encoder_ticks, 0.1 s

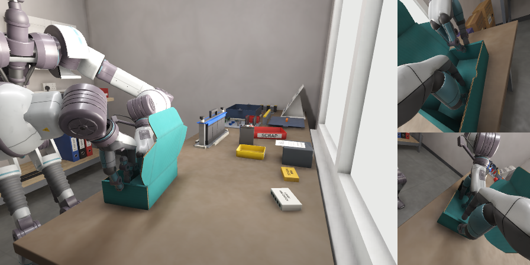R joints 85 33 -65 86 101 -77 -65, 705 -37 77, -1 5 -100, -31 95 5, 4, tips 23 42 152, 24 78 153, 9 56 78. L joints 68 48 -61 117 43 -61 29, 647 91 22, 2 -1 -100, -82 57 -2, 11, tips 22 -38 151, 23 -84 154, 9 -54 82. Torso joints 471. Base. Camera 1187 -389 364, -53 81 -26, 83 55 0
3014,2425,1306,3022,3198,1177,1311,4,23,42,152,24,78,153,9,56,78,2817,2589,1350,3376,2532,1350,2379,11,22,-38,151,23,-84,154,9,-54,82,471,0,0,2048

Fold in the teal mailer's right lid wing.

3045,2438,1294,3036,3198,1175,1401,14,22,33,153,23,84,154,9,55,85,2815,2584,1342,3365,2533,1343,2376,19,22,-31,153,23,-86,155,9,-54,86,471,0,0,2048
